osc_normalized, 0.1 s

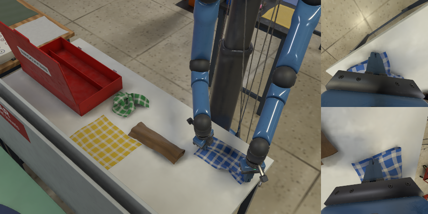R 394 -186 20, -19 16 -97, -73 64 24, 3. L 564 -9 22, 0 0 -100, 10 -99 0, 2. Base. Camera 1374 -416 1305, -69 1 -72, -1 100 3

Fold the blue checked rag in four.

[0.000, 0.000, 0.000, 0.000, 0.000, 0.000, 0.88, 0.000, 0.000, 0.000, 0.000, 0.000, 0.000, 1.00, 0.000, 0.000, 0.000]
